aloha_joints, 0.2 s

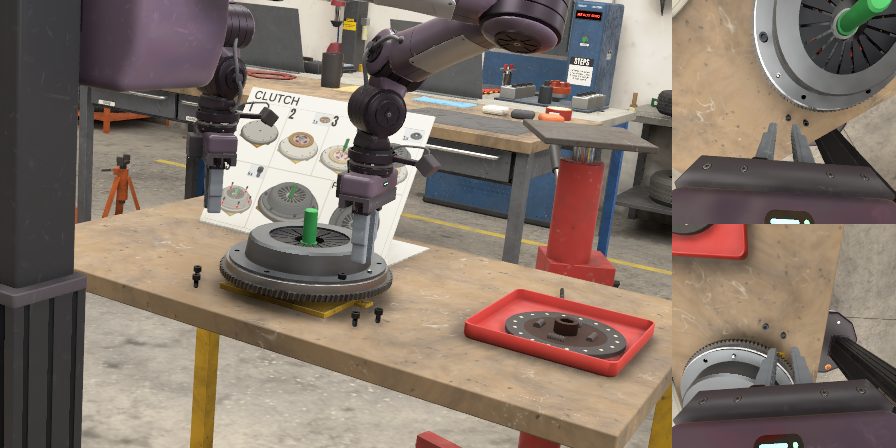R joints 76 68 -103 127 -71 -20 47, 317 -252 915, 0 0 -100, -99 -16 0, 20. L joints 105 12 -130 117 -51 -2 -30, 340 49 926, 1 0 -100, -63 -77 -1, 20. Torso joints 825. Base. Camera -868 -918 1296, 83 50 -24, 53 -84 9
[1.834, 0.203, -2.261, 2.041, -0.897, -0.042, -0.523, 0.18, 1.319, 1.190, -1.802, 2.217, -1.241, -0.355, 0.818, 0.18, 0.825, 0.000, 0.000, 0.000]

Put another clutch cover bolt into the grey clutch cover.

[1.766, 0.226, -2.259, 2.069, -0.916, -0.115, -0.718, 0.18, 1.277, 1.192, -1.801, 2.192, -1.208, -0.378, 1.112, 0.19, 0.823, 0.000, 0.000, 0.000]
